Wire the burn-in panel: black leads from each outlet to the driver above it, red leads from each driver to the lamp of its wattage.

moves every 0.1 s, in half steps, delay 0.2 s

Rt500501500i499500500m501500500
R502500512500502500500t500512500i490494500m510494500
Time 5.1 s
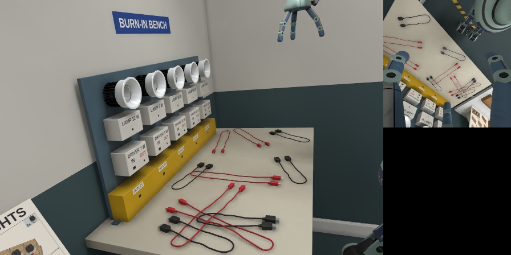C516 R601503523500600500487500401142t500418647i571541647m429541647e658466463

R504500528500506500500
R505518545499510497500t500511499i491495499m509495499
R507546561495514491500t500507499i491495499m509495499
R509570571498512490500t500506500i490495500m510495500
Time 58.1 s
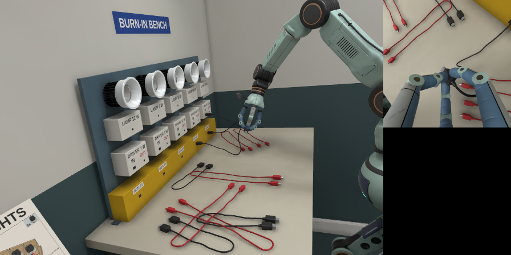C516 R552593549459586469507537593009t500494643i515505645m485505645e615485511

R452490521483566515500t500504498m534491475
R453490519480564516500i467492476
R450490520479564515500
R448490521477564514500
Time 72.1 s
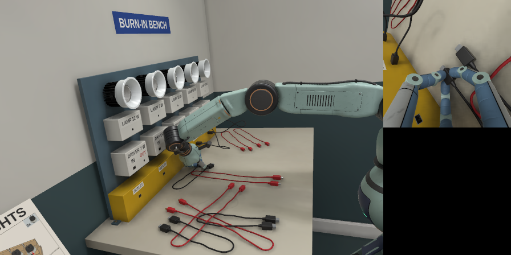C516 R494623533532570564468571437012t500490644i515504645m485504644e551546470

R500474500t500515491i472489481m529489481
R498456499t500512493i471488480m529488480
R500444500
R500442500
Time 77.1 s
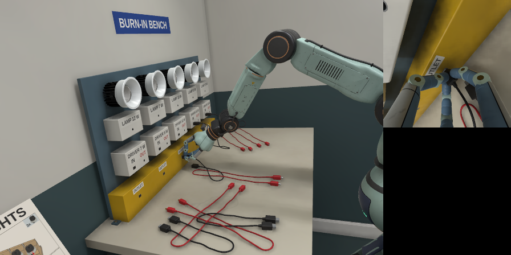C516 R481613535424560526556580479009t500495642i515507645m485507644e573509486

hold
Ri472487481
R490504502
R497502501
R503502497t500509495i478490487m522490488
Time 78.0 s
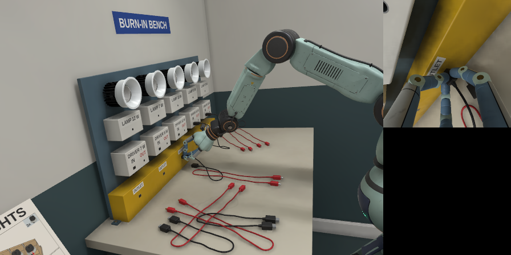C516 R481613536424560526556580479008t500496642i515505645m485505645e573509486

hold
R503500499t500493501i503503500m496503500
R507498499t500487503i505506501m494505501
R510496498t500486504i506507501m496505501
R518492494t500489503i502503501
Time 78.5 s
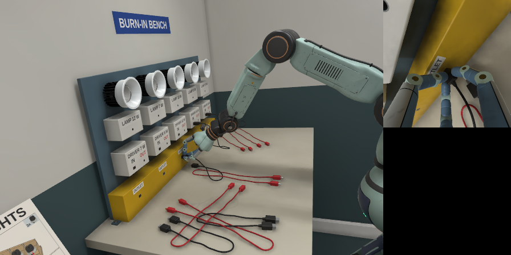C516 R481613535424560526556580479016t500492642i518507645m482507645e573509486

R525488491m500502501
R536482487t500497501
R546478485t500503501i496498500m503499501
R552474481498502499500i496498500m504498500
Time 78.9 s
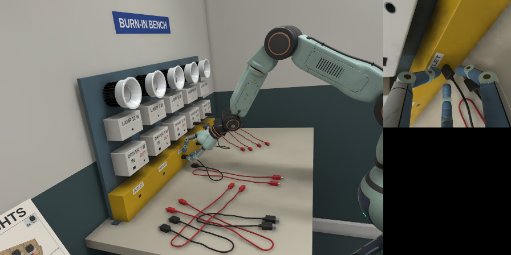C516 R485611534424560526556580479033t500477646i523513647m479512646e575505485

R554472475497502497500t500501500i498499500m502499500
R563472468499504493500t500506498i492495497m508495497
R572476463499506491500t500501500i499500500m501500500
R569494464500506489500t500506498i493496497m507496497
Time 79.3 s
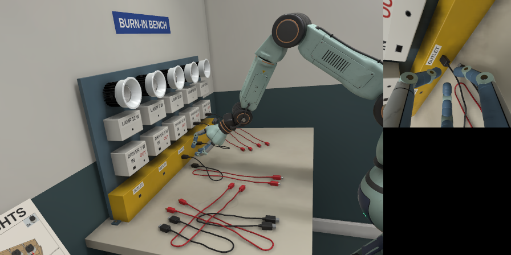C516 R496605530425561526556580478027t500479647i519511647m481511647e582496482

R554518471501504487500t500498501i502501501m498501501
R532534481498502488500
R515540491497502492500i503502502
R505532498496502494500
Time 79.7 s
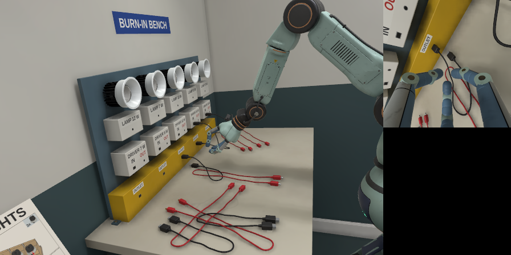C516 R510604522430566529561576476017t500483645i514508645m486508645e588488476

R501520498497500497500
R500510500
hold
hold
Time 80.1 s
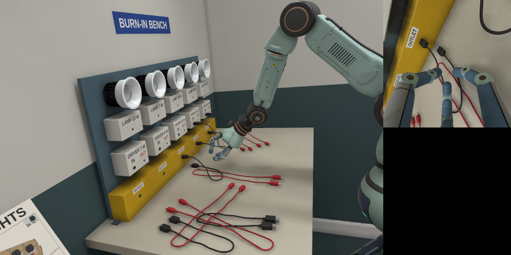C516 R512611521434569528564572473024t500480647i518510647m483510646e585491477

hold
hold
R479510508
R461520516
R455526520
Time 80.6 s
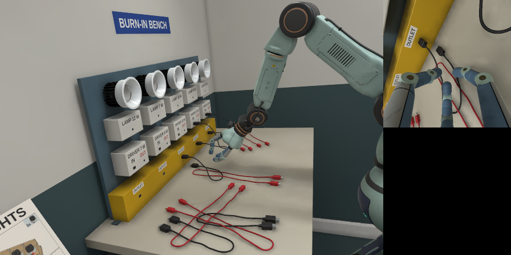C516 R512611521434569528564572473024t500480647i518510647m483510646e585491478

R459524520
R475526513
R491528505
R500522500
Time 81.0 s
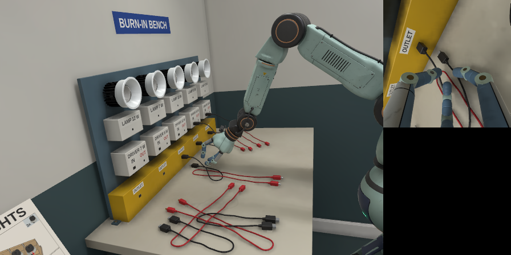C516 R503617525434570528564572473024t500480647i518510647m483510646e580498481

R501514498
hold
R500502500
hold
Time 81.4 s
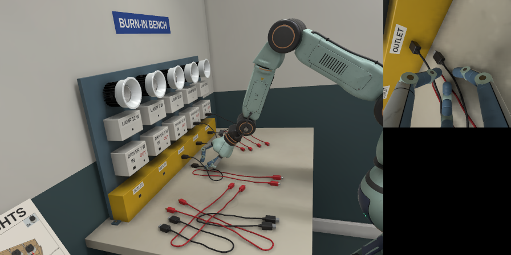C516 R502621526434569528564572473024t500480647i518510647m483510646e577501482

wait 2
R500504500
R500508500
R500508500
R500506500
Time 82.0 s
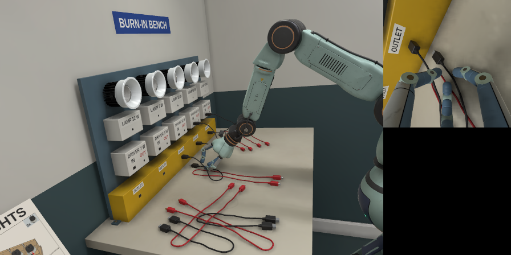C516 R502622526434569528564572473024t500480647i518510647m483510646e577502483

R500508500
R500500500m500501501
Rm500502501
hold
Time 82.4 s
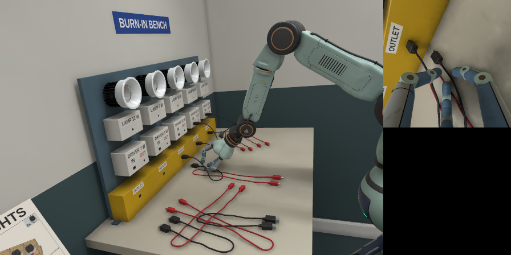C516 R502623525433569528564572473023t500480647i517508646m483508646e576503483

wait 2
Rm499502501
Rt500505500i496498500m504499500
R499502502m504498500
R499506502t500505500i495498500m505498500
R499506502t500505500i495497500m505498500
R500506500t500505500i496498500m505498500
